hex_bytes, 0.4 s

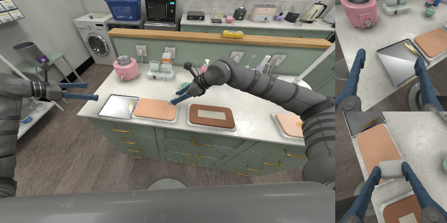R 48 419 423, -58 78 25, 42 2 91, 53. L -405 393 444, 57 58 58, 71 0 -70, 124. Camera 530, 0 79 62, 100 0 0

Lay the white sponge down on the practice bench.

4819C954761E9329F892F801800801800800800000
